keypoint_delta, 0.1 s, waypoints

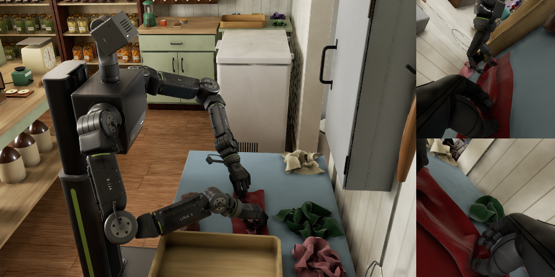R 135 897 1054, 27 96 6, 93 -28 22, 20, tips 13 23 104, 20 55 105, 6 56 105, -8 33 55, -18 33 50. L 90 893 1223, 11 96 -25, -39 28 88, 19, tips 13 -24 104, 20 -55 105, 5 -55 105, -8 -34 56, -18 -33 50. Base. Camera 1675, -1 47 88, 100 3 0

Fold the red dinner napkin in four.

R500500500496501498504499501t500499500i500501500m500500500r500500500l501500500 L500504500497501503501499495t500501500i500501500m500500500r500500500l500500500 B500500500
